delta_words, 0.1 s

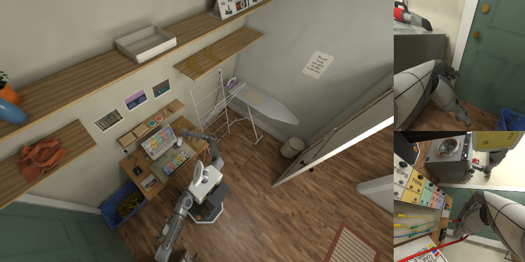R -275 1601 817, -77 62 -12, 14 -1 -99, 0, tips 18 41 123, 20 61 124, 7 48 68, -11 46 60. L -389 1804 -2, -75 66 8, 14 4 99, 104, tips 9 10 133, 25 -112 135, 6 -113 135, -11 -113 131. Base. Camera 2603, 0 84 55, 100 0 0

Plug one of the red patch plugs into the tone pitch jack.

R right 11 down 40 near 24 ccw 1t501507498i501492496m500500500r500499500 L right 0 tipaway 0 B500500500
